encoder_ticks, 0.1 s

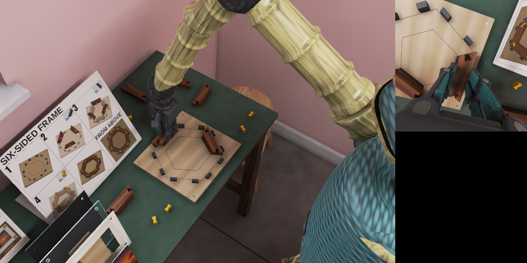R joints 133 4 -4 109 1 -23 -81, 703 -286 71, 1 0 -100, 96 -27 1, 29. Torso joints 655. Base. Camera 291 537 1314, 20 -56 -81, -94 -34 0
3557,2093,2000,3286,2064,1782,1123,29,655,0,0,2048

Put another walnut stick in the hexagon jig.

3555,2094,2001,3286,2063,1785,1121,15,655,0,0,2048
